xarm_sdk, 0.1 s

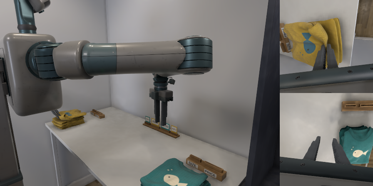R 522 -289 239, 0 0 -100, -17 -99 0, 40. L 299 606 90, 45 4 -89, -89 -10 -45, 6. Base. Camera -114 -859 582, 64 73 -22, 75 -66 -2
right.set_servo_cartesian([521.8, -288.9, 238.9, 179.8, 0.2, -9.9])
right.set_gripper_position(265)
left.set_servo_cartesian([298.9, 606.4, 90.0, -153.3, -0.2, -83.9])
left.set_gripper_position(38)
base.move(0.0, 0.0, 0.0)

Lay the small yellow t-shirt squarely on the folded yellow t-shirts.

right.set_servo_cartesian([521.6, -288.8, 239.0, 179.8, 0.2, -9.9])
left.set_servo_cartesian([292.2, 608.1, 89.3, -153.3, -0.2, -83.9])
left.set_gripper_position(29)
base.move(0.0, 0.1, 0.0)
